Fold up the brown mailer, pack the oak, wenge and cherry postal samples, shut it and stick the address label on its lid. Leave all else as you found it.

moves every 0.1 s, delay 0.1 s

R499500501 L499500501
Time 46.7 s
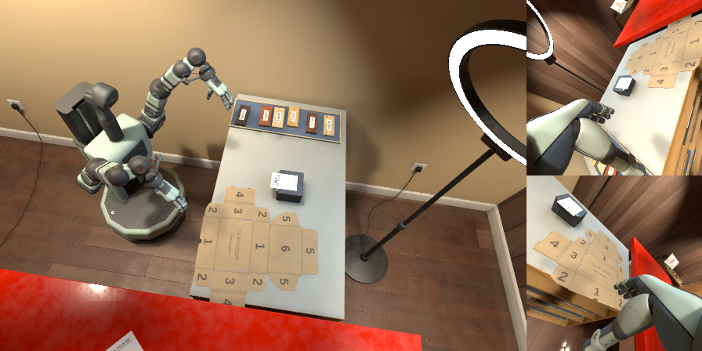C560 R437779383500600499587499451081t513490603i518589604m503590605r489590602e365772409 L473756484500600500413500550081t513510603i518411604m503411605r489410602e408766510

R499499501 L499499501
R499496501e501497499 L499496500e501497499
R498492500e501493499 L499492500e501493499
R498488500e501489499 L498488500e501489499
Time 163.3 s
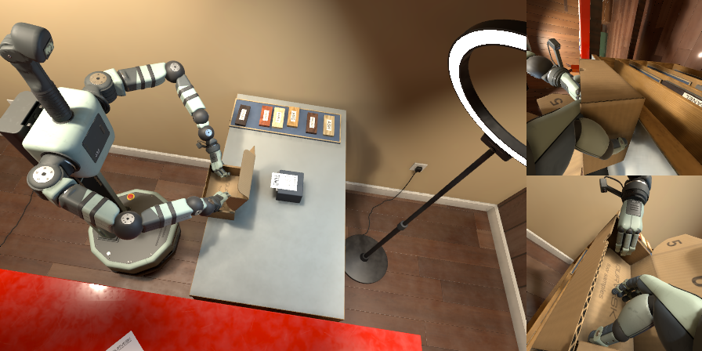C560 R477824400502600500548499588067t511500605i516577606m503583605r490582602e412753346 L480824441557582494506503600009t509473604i517454604m503447604r490449602e424752521

L500516498t505489497i500499500r500501500
L500512498t504499501i500490503m500491502r499491502
L500507498t503521503i500473504m500479504r499476502
L501503498t503533500i500462500m500468501r500471501
L501494500t502533498i500471498m500475500r501472498
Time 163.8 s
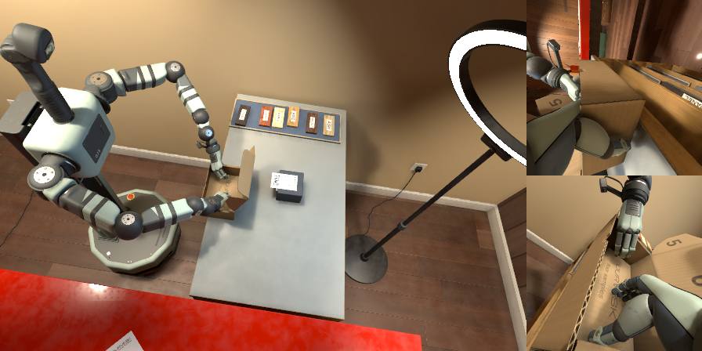C560 R477824400501600500548499588067t512500605i517577606m504582605r490582602e412753346 L480824440556583494507502600038t511484606i517435608m503432607r489433604e425752521

L501473501i500483497m500484498r501482498
R495518496 L501454501500499500500e497477508
R495517496 L500456504497494507500e496479509
L499468507495489515500e496484506
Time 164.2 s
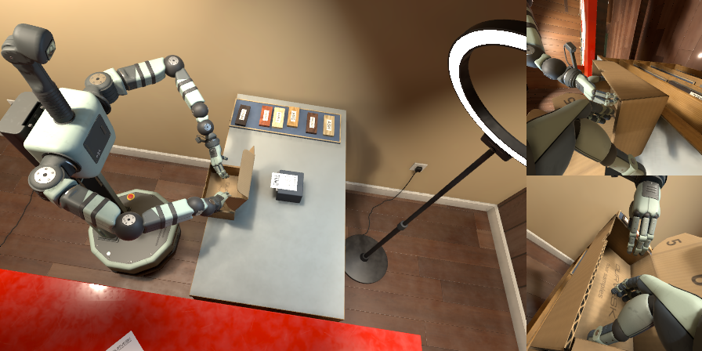C560 R477824400501600500548499588067t513500605i517577606m504582605r490582602e412753346 L480809441554584495504503600081t513511603i517412604m503411606r490410603e423744524

L500478510493486521500i500499500
L500485512492484524500
L501489513491483526500
L501489513491482526500
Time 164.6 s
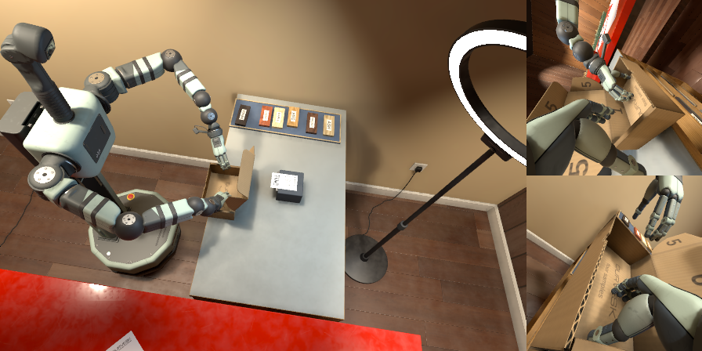C560 R477824400501600500548499588067t513500605i517577606m504582605r490582602e412752346 L479802446529596494482511598081t513511603i517412605m503411606r490410602e422741525

L501488513491482526500
L501487512491483525500
L502487512491483525500
L503487512492483525500e501501499
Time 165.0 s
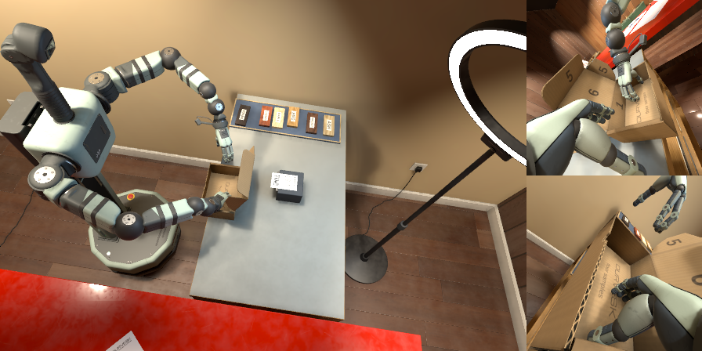C560 R477824400501600500548499588067t513500605i517577606m504582605r490582602e412752346 L478796452490598482450510586081t513511603i517412605m503411606r490410602e421739526

L503487513492483525500e501504499
L504488513491482524500e500504502
L508490515489478517500
L510492516488474510500
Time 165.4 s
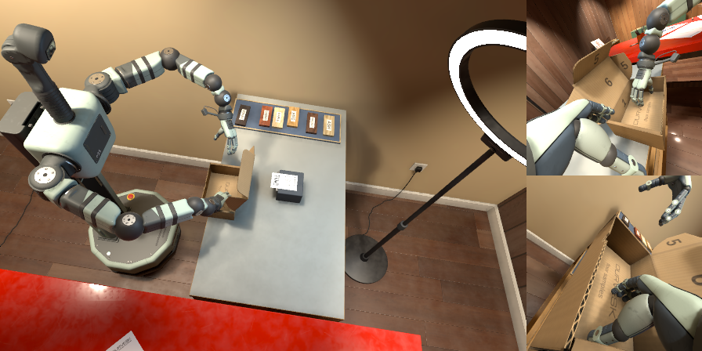C560 R477824400501600501548499588067t513500605i517577606m504582605r490582602e412753346 L479790457467587463426501568081t513511603i517412605m503411606r490410602e420740528

L511493518487472507500
L513492517487471507500
L515492516487471507500
L514493514488473506500
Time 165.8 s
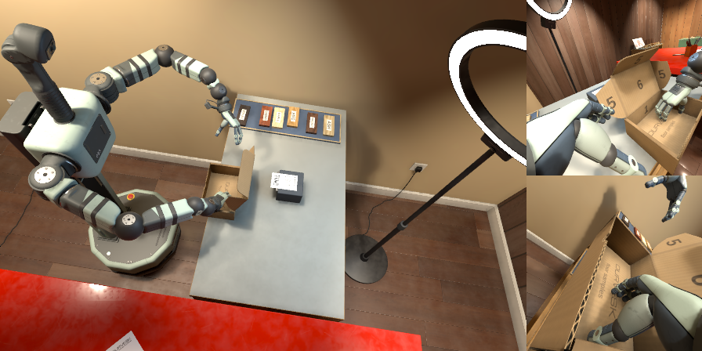C560 R477824400501600501548499588067t513500605i517577606m504582605r490582602e412753346 L485786464480575436405502531081t513511603i517412605m503411606r490410602e411745538

L509496509492483504500
L504498502
hold
hold
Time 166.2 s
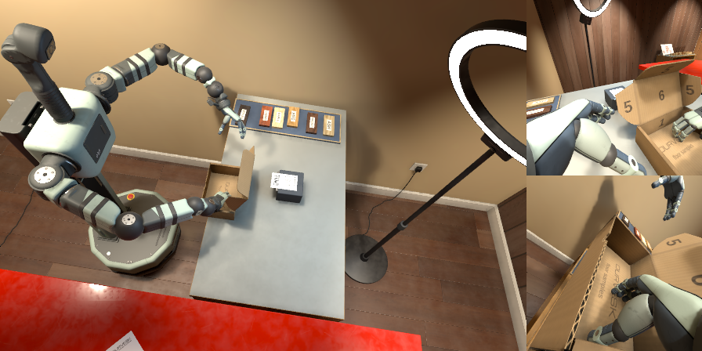C560 R477824400501600501548499588067t513500605i517577606m504582605r490582602e412753346 L487785466488569429401500516081t513511603i517412605m503411606r490410602e409746540

L501501499
hold
L509507496499499500500
L523518491495498501500
L533526486493497501500
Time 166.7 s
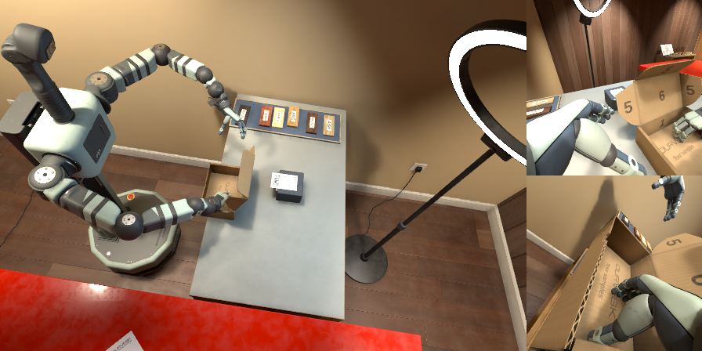C560 R477824400501600500548499588067t513500605i517577606m503582605r490582602e412753346 L489787465489568428401500516081t513511603i517412605m503411606r490410602e412748538

L534527484492497501500e521522474
L524522480493497501500
L509515473494498501500
L491504477
